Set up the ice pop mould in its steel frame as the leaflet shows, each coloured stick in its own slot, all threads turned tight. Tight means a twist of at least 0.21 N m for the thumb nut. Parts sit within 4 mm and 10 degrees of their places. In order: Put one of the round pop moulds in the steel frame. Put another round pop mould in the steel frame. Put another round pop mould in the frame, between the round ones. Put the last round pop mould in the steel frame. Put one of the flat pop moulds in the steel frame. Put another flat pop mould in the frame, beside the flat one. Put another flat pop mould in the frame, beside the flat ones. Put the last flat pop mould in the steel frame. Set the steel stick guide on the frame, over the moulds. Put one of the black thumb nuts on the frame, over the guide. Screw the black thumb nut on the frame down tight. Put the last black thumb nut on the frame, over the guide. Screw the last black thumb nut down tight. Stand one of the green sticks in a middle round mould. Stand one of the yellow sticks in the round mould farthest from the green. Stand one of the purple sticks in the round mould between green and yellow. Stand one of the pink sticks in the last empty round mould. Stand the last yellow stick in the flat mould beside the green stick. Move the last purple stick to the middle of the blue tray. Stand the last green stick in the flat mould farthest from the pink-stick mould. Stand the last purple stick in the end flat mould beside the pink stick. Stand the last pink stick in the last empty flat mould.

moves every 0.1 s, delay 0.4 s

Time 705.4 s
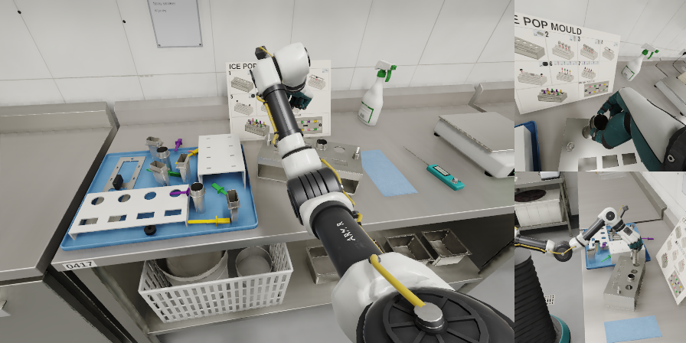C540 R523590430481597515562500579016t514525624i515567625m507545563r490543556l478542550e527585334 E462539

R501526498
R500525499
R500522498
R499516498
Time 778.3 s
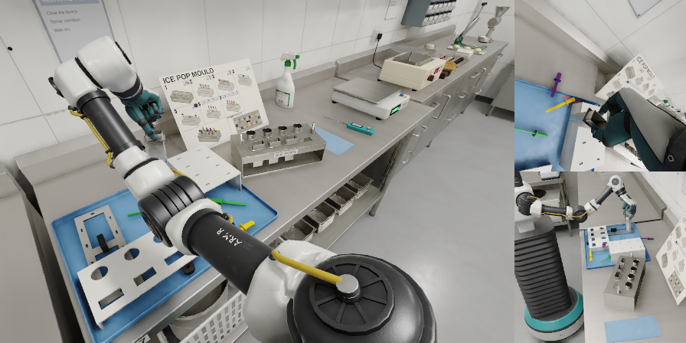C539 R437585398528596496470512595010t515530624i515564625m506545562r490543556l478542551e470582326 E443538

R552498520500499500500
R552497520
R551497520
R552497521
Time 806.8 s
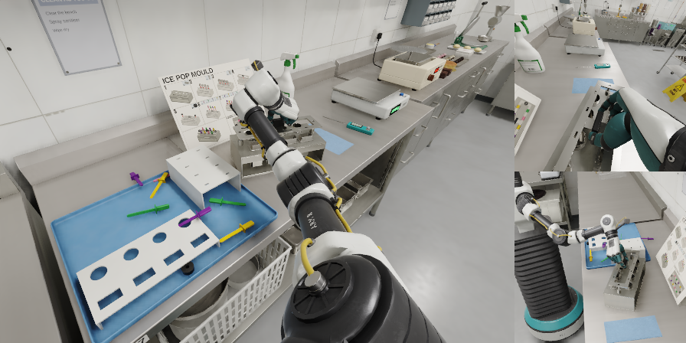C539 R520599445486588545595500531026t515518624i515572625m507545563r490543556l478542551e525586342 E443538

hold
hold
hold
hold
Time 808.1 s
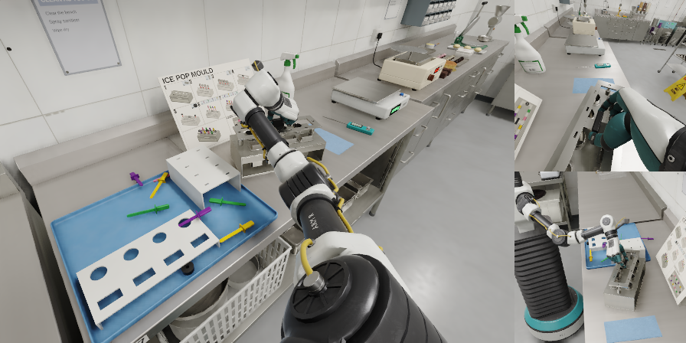C539 R520599445485587546595500531026t515518624i516572625m507545563r490543556l478542551e526587342 E443538

hold
hold
R501498498
R502496498
R502494499
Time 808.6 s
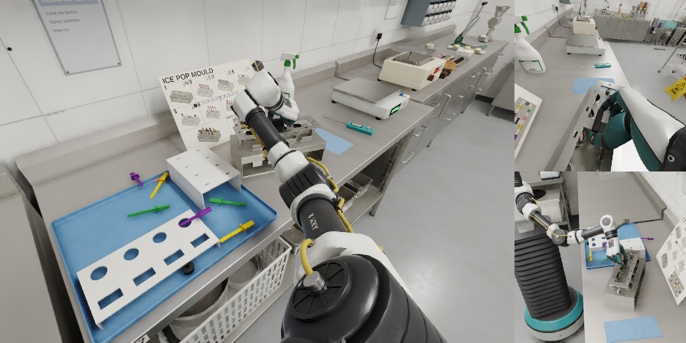C539 R520599445485588546595500531026t515518624i516571625m507545563r490543556l478542551e526586342 E443538

R502493499500500500500
hold
R501496497
R501499497
R501502497
R500502498
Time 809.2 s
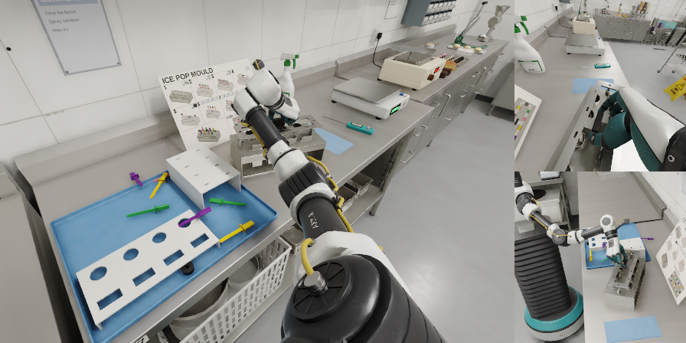C539 R521598445485588545595501531026t515518624i515572625m507545563r490543556l478542551e526586342 E443538

R500499498
hold
hold
hold
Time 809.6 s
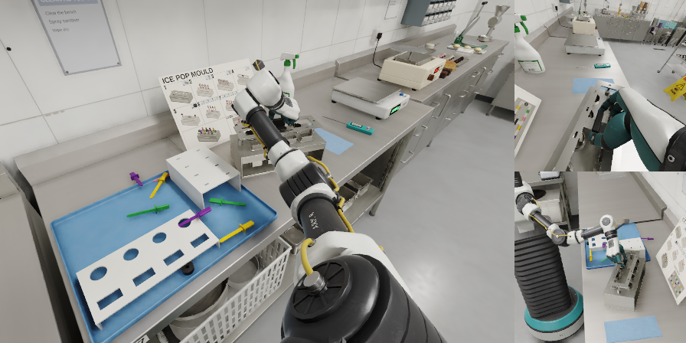C539 R521599445485588545595501531026t515518624i515572625m507545563r490543556l478542551e527586342 E443538

hold
hold
R500495497
R500494497
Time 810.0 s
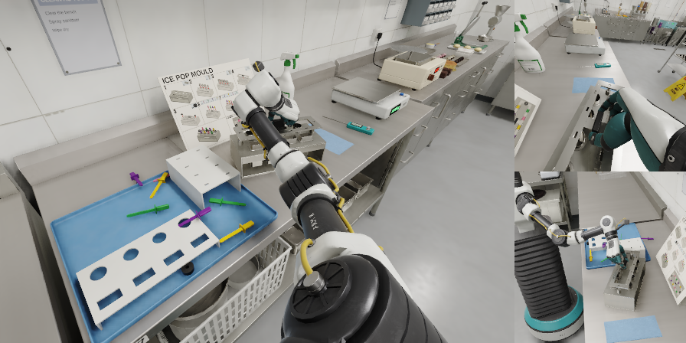C539 R521600445485588545595501531026t515518624i515572625m507545563r490543556l478542551e527586342 E443538

R499493497
R499493497
hold
hold
R500500498
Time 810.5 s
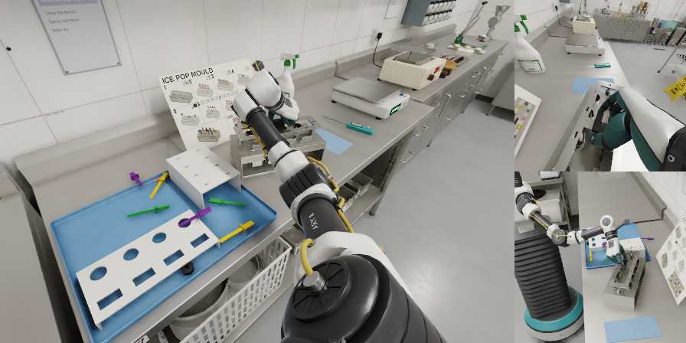C539 R520599445485588545595500531026t515518624i515572625m507545563r490543556l478542551e526586342 E443538

R501503498
R501502497
R501500497
hold
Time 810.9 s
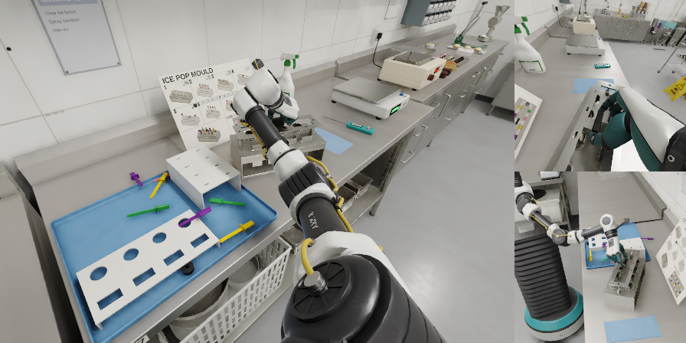C539 R520598445485588545595501531026t515518624i515572625m507545563r490543556l478542551e526586342 E443538

hold
hold
hold
hold
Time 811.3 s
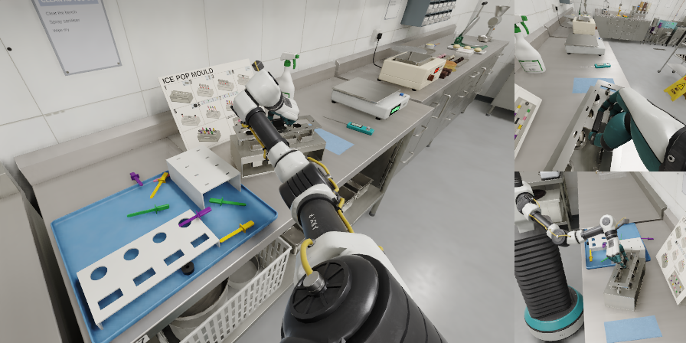C539 R520599445485588546595501531026t515518624i516571625m507545563r490543556l478542551e527586342 E443538

R500497498
R500495498
R501493498
R501492497
hold
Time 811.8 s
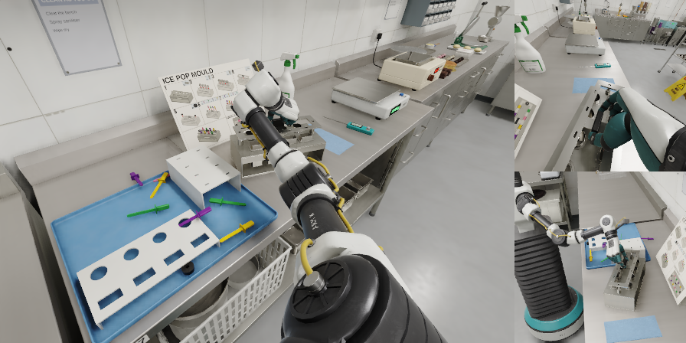C539 R520599445484588546595501531026t515518625i516571625m507545563r490543556l478542551e526586342 E443538

R500495497
hold
hold
hold
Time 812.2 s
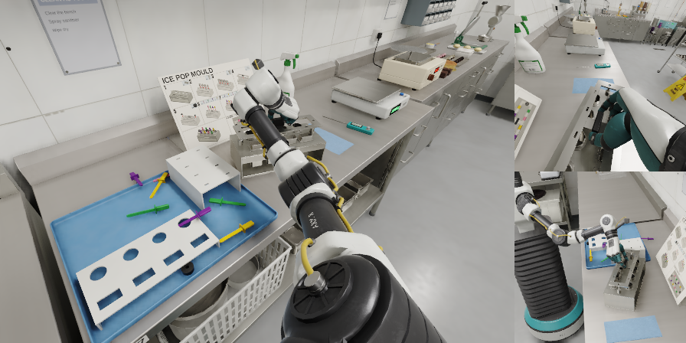C539 R520598445485588545595501531026t515518624i515571625m507545563r490543556l478542551e526586342 E443538

Rt502515497
hold
hold
R502499498
R503501499
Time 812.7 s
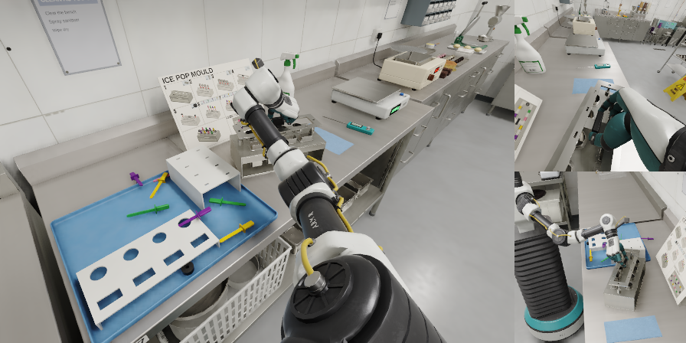C539 R520598445485588545595501531026t515518624i515572625m507545563r490543556l478542551e526586342 E443538

R503502499
R501501498
R501500498
R500498498500500500500
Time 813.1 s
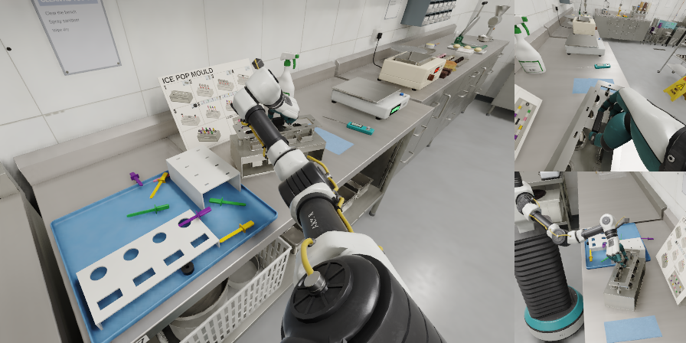C539 R521598445485588545595500531026t515518624i515572625m507545563r490543556l478542551e526586342 E443538

hold
hold
hold
hold
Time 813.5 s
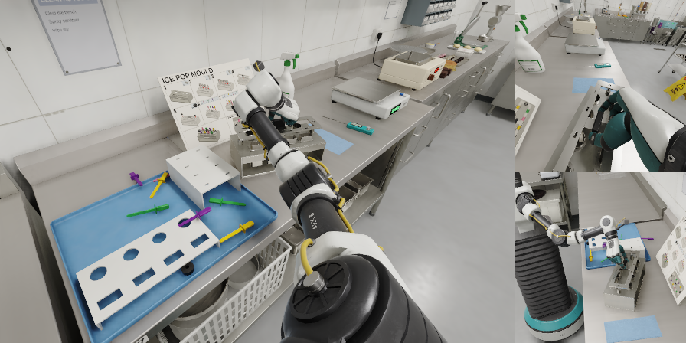C539 R521600445485588545595501531026t515518624i515572625m507545563r490543556l478542551e526586342 E443538

hold
R501502497
R501507497
R501508497
R501508498t502511498i501490498
Rt500504500i500497500
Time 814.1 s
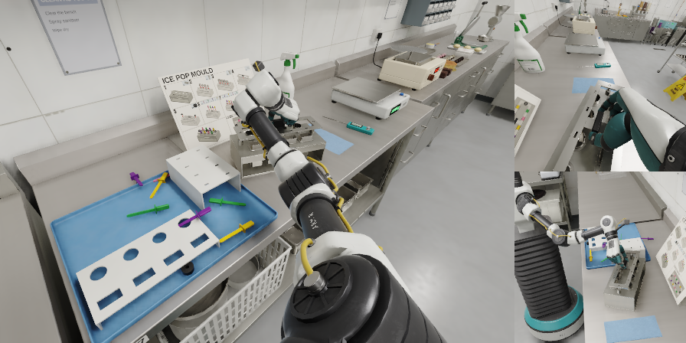C539 R521600445485588545595501531026t515518624i515572625m507545563r490543556l478542551e526586342 E443538

Rt500499500i500501500
R500497497t500497500i500503500
Rt500495500i500505500
Rt500494500i500508500m500499505r500498504l501498504
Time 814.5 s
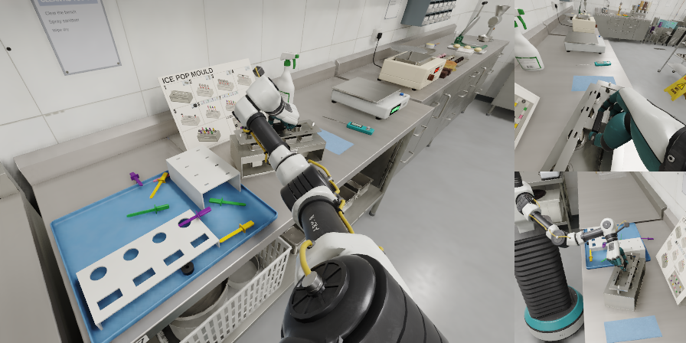C539 R521604445485588545595501531026t515518624i515572625m507545563r490543556l478542551e527588341 E443538

Rt500496500m500500506r500499504l500499503
Rt500499500m500500506r500498507l501498506
Ri500501500m500500505l500500503
Rm500499505r500500504l500500503
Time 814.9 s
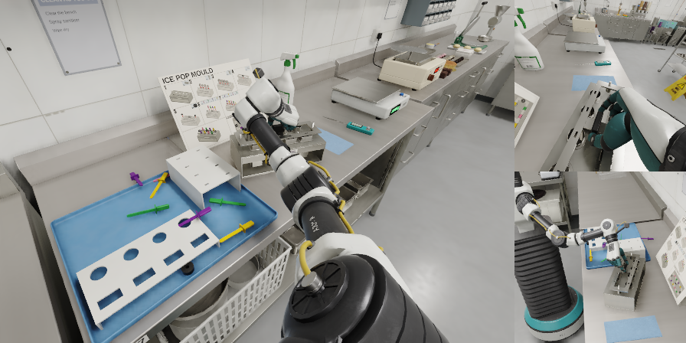C539 R521604445485588545595500531032t515514624i515577625m507545563r490543556l478542551e527588341 E443538

Rr500500502l500500502
Rr500500502
hold
R500496498m500500501r500500501l501500501
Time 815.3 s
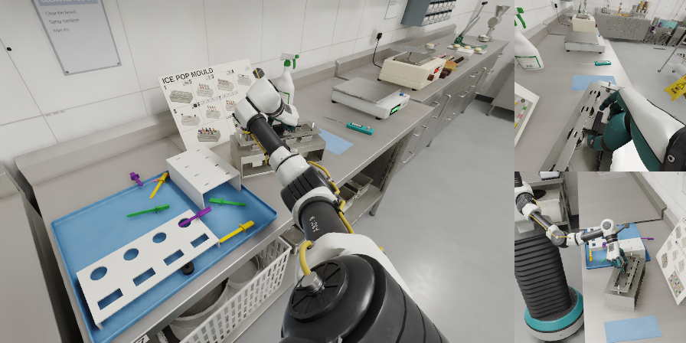C539 R521604445485588545595501531037t515511624i515582625m507544571r490540563l478540557e527588341 E443538

R500487497500501501500r500500501
R498476495499502501500t500505500i500495500
R491465489498507503500
R484460481497512506500i500495500
R478457474497516508500t500501500i500499500
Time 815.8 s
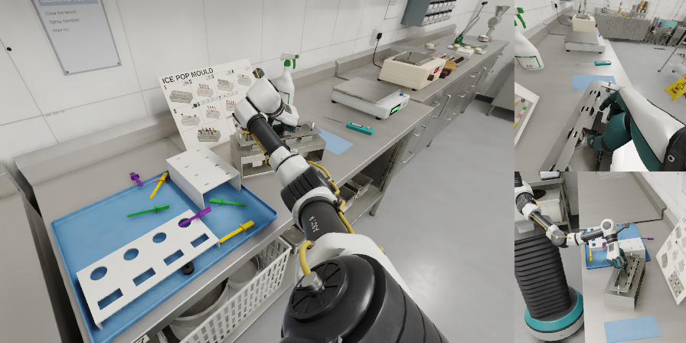C539 R521604445485588545595501531036t515512624i515582625m507544574r490540565l479539559e527587342 E443538

R476457470496515508500t500505499i500495499m500500499r500500499
R473470473493504505500t500502500i500499500m499500500r500499500
R473485479491490502500t500504500i500495500m500500499r500500499
R474498486491480499500t500499500i500501500m500500501r500500501
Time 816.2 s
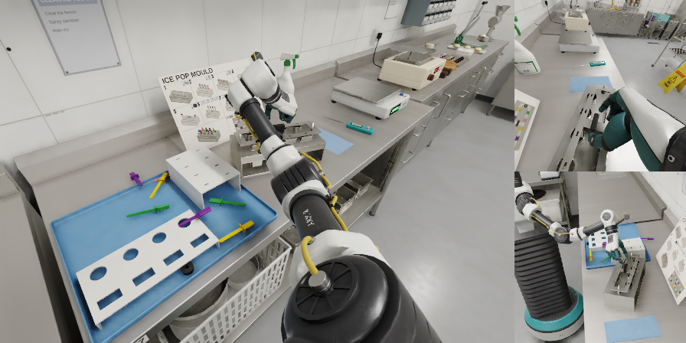C539 R516590440485588545598508519029t515516624i515577625m507544574r490540566l479539559e517582344 E443538

R477505490492475497500t500499500i500501500
R478509491492473496500
R479509491493473496500
R479509490493473496500
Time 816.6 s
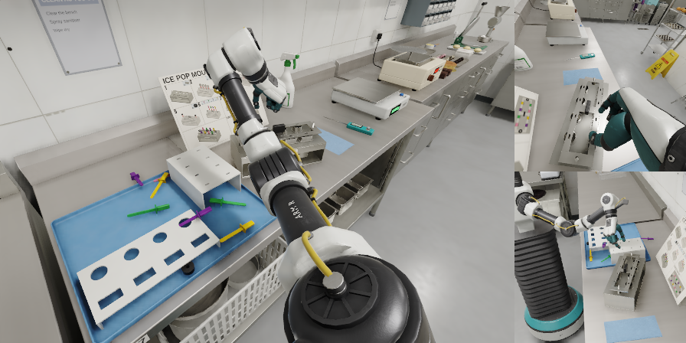C539 R505580431479591535597515518024t515519624i515573625m506544574r490540565l479539559e509579345 E443538

R480509490494473495500
R480509489495472495500
R481509488495472495500
R482508487496473495500
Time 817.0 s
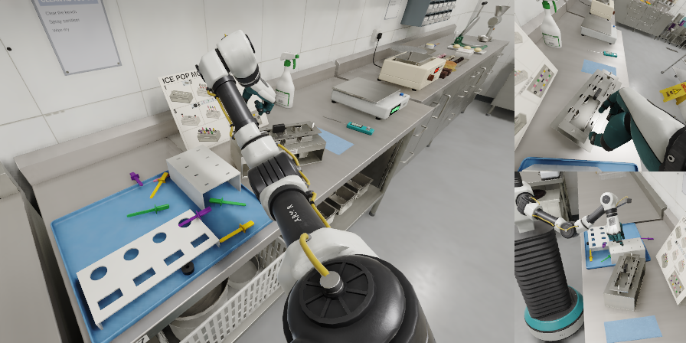C539 R495585427475596516584513552026t515518624i515575625m506544575r490540566l479540559e510582344 E443538

R482508486496473495500
R482508486496472495500
R483508485497472495500
R484508485497473495500
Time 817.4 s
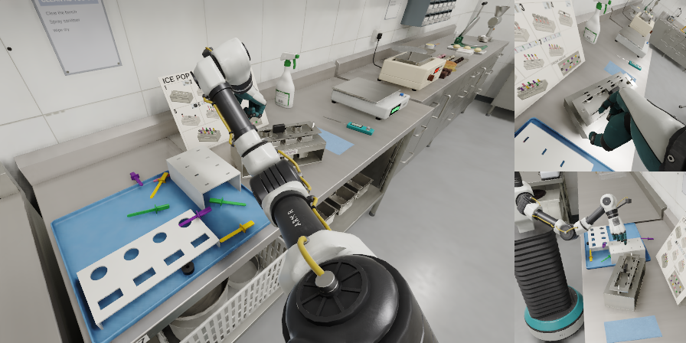C539 R487589422480598498558513580026t515518624i515575625m506544575r490540566l479540559e511586343 E443538

R484509484498473495500
R484508484498473495500
R485508484499472495500
R486508483499472495500
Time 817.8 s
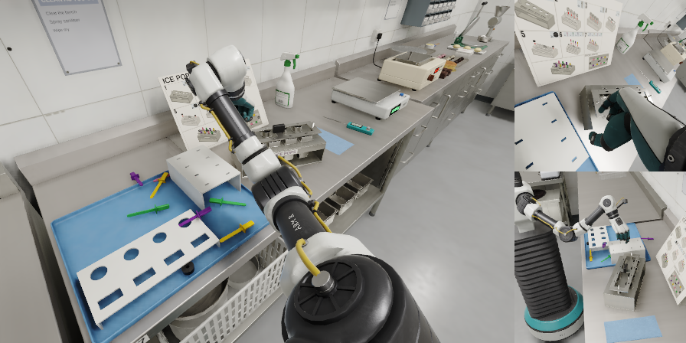C539 R480594416491599487523514596026t515518624i515575625m506544575r490540566l479540559e513589341 E443538

R487508483499473495500
R486507482500473496500
R486508482500473496500
R487508482501473496500
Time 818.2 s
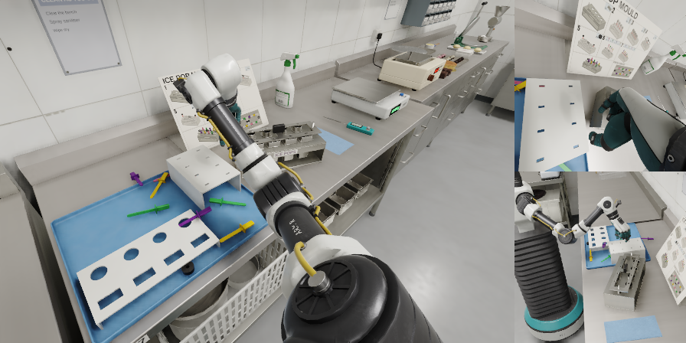C539 R474598410505599484484517597026t515518624i515575625m506544575r490540566l479540559e514592340 E443538

R488508481501472496500
R489507481501472496500
R489507481501472496500
R488507480502473497500
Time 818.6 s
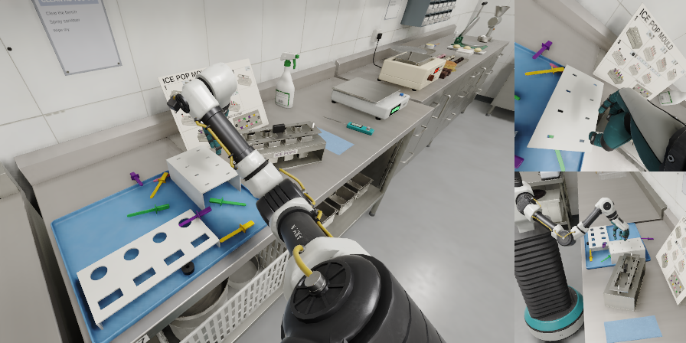C539 R468602403517598488449519584026t515518624i515575625m506544575r490540566l479540559e515595338 E443538

R488508479502473497500
R489508479502472498500
R489507479503472498500
R489507478503472498500
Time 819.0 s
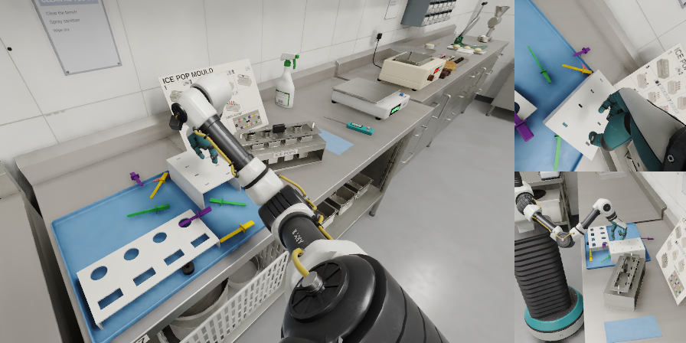C539 R464606396526597499421522557026t515518624i515575625m506544575r490540566l479540559e516598336 E443538

R489507477503472499500
R489507476503472499500
R490506476503472499500
R490506475503472500500
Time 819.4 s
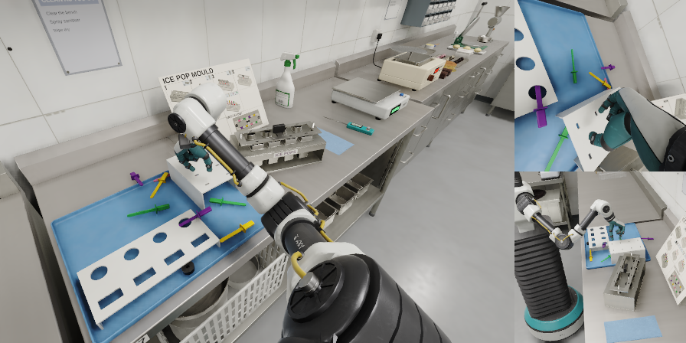C539 R459610389527595514405524522026t515518624i515575625m506544575r490540566l479540559e518602334 E443538

R491506475504473501500
R491506474504472502500
R491506473503472502500
R491505472503473502500
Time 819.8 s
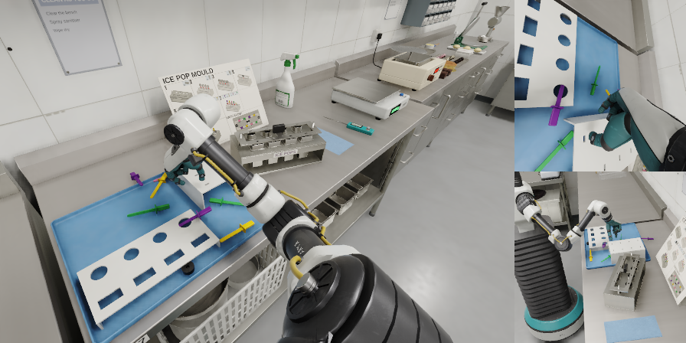C539 R454613380520594529405525483026t515518624i515575625m506544575r490540566l479540559e519605332 E443538

R491505471504473503500
R492504471504473503500
R493505470504473503500
R494504474503476503500
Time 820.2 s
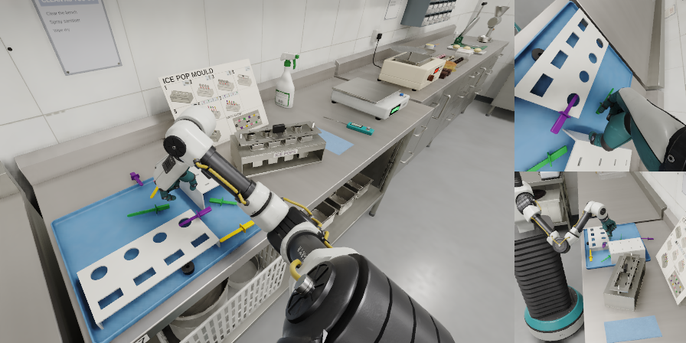C539 R449617370504592539418525448026t515518624i515575625m506544575r490540566l479540559e521608330 E443538

R495503479502482503500
R497500488501490502500
hold
hold
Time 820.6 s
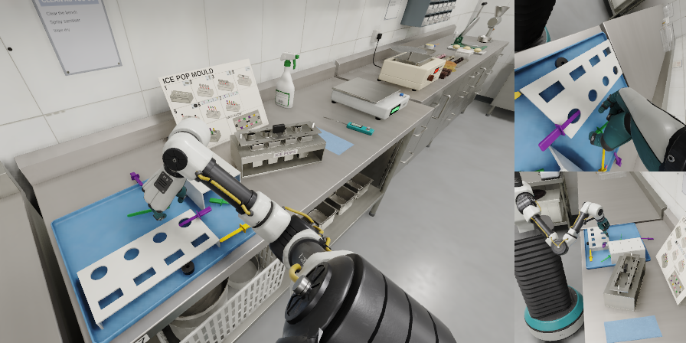C539 R445619358483589543443526422026t515518624i515575625m506544575r490540566l479540559e523611327 E443538

hold
hold
hold
R499499500
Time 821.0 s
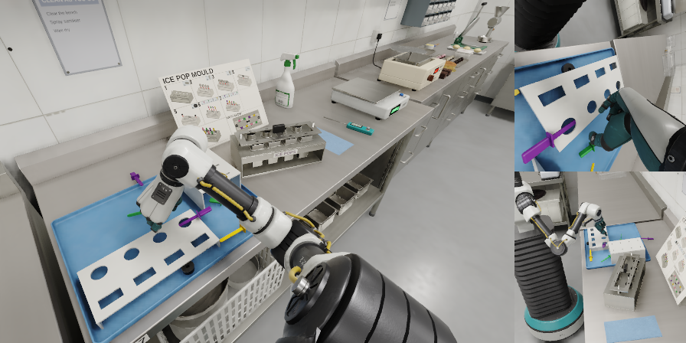C539 R444620354476588541453526416026t515518624i515575625m506544575r490540566l479540559e523612326 E443538

hold
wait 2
B499499501
B495496504
B490491508
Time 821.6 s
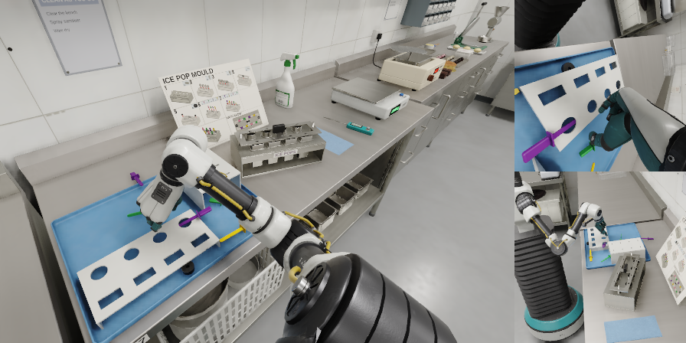C539 R444620355476588541453526416026t515518624i515575625m506544575r490540566l479540559e523612326 E443538

B484487511
B479482515
B475478519
B472475522
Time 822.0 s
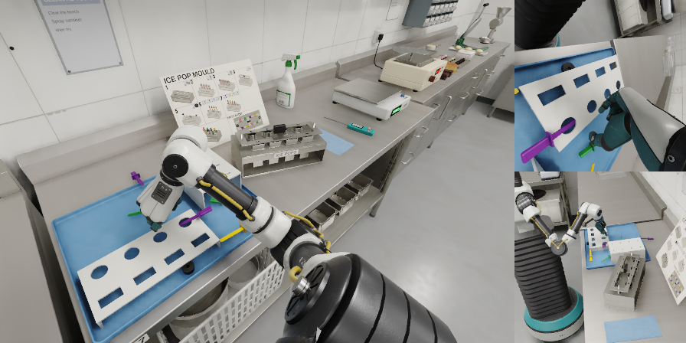C539 R444620355476588541453526416026t515518624i515575625m506544575r490540566l479540559e524612326 E443538

B469473524
B466470526
B465468527
B464468528
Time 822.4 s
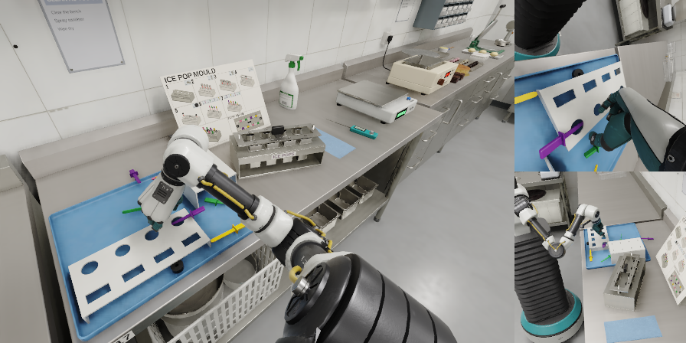C539 R444620355476588541453526416026t515518624i515575625m506544575r490540566l479540559e524611327 E443538

B464468528
B465469527
B467471525
B470473523
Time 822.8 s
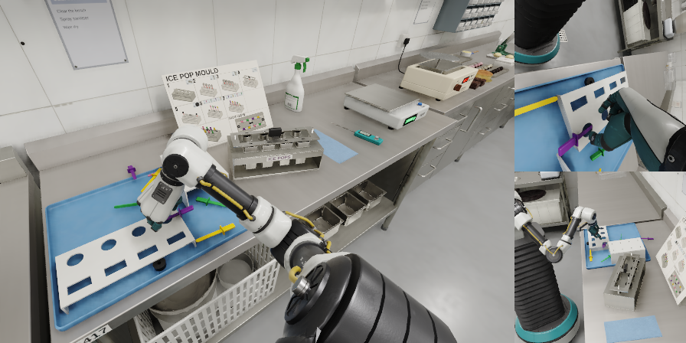C539 R444620355476588541453526416026t515518624i515575625m506544575r490540566l479540559e523612326 E443538

B474477520
B478481517
B482485514
B487489510
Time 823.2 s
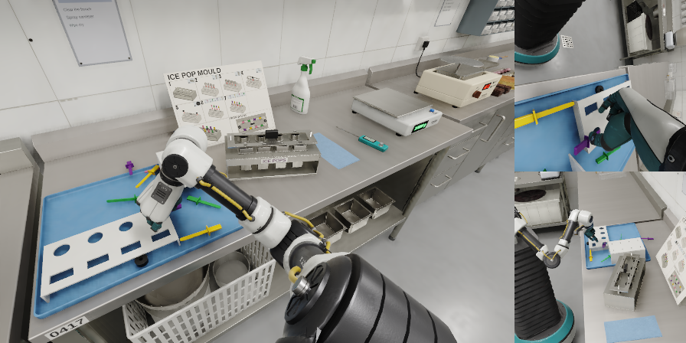C539 R444620355476588541453526416026t515518624i515575625m506544575r490540566l479540559e522612326 E443538

B493493506
hold
hold
hold
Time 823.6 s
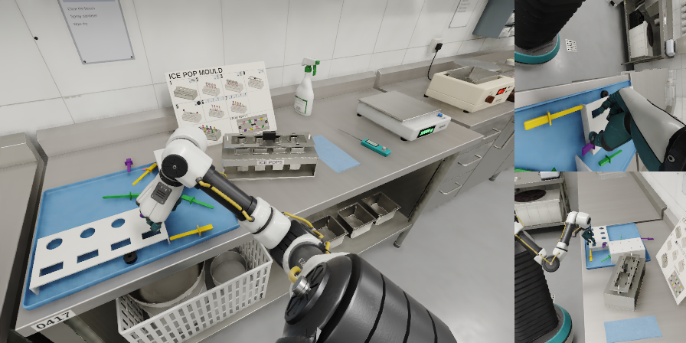C539 R443620354476588541453526416026t515518624i515575625m506544575r490540566l479540559e521612326 E443538

hold
hold
R495500490499505503500
R487503480497511506500
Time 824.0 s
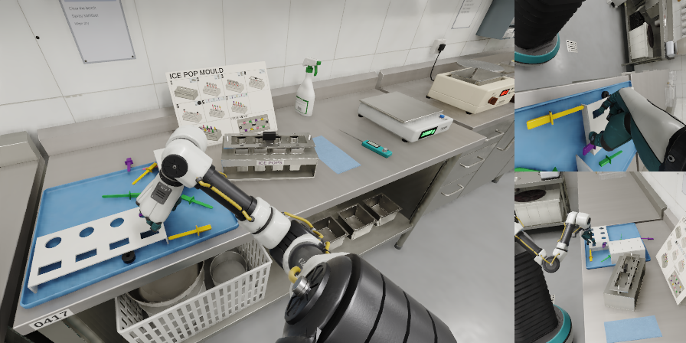C539 R444620354476588541453526416026t515518624i515575625m506544575r490540566l479540559e523612326 E443538

R479505470496517509500
R475506465496521510500
R473507462495522511500
R475507464495521511500m500500499
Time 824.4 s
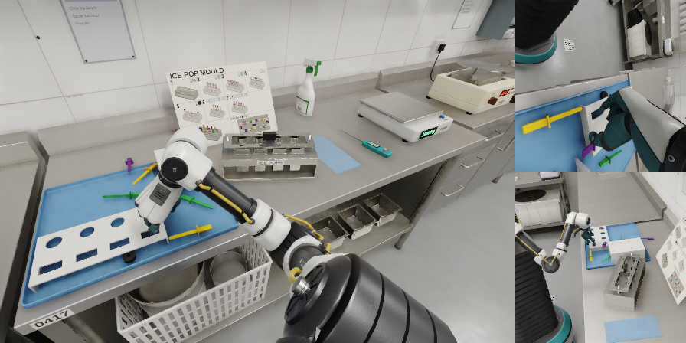C539 R441621351476588541445523419026t515518624i515575625m506544575r490540566l479540559e522615323 E443538

R479506470496518509500
R485504477498514507500
R492501487499508504500
R498500495
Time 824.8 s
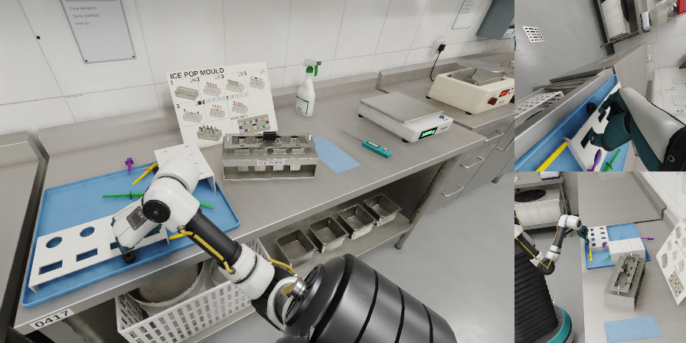C539 R431624337475587542421507439026t515518624i515575625m506544575r490540566l479540559e509630299 E443538

R500499499
R500499499
hold
hold
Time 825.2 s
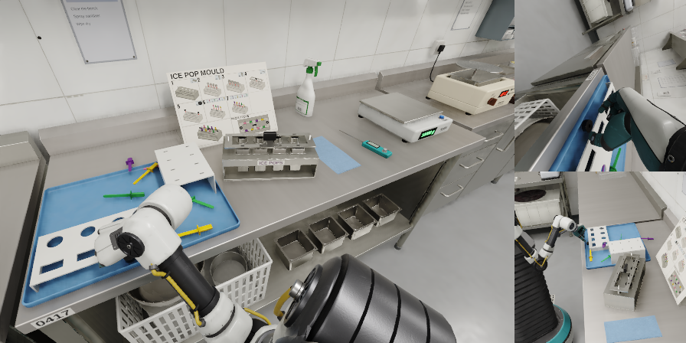C539 R427626331475587543414500450027t515518624i515575625m506544574r490540566l479540559e501633284 E443538

hold
hold
R499506502
R498513506
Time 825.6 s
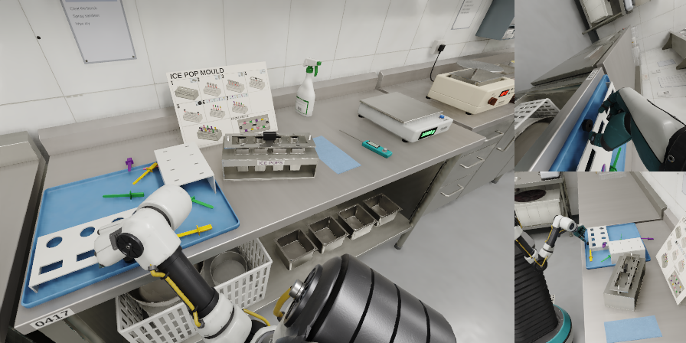C539 R427626331475587543414500450027t515518624i515575625m506544574r490540566l479540559e501633284 E443538

R497516507
R496515507
R496513506
R497511505
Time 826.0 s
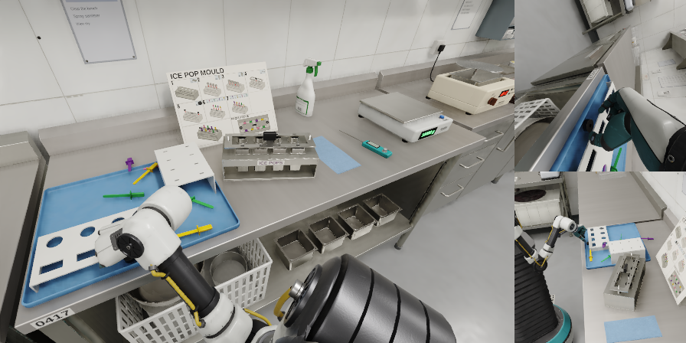C539 R426628333475587543414500449027t515518624i515575625m506544574r490540566l479540559e503633285 E443538

R498506502
hold
hold
Rt500505500i500496500
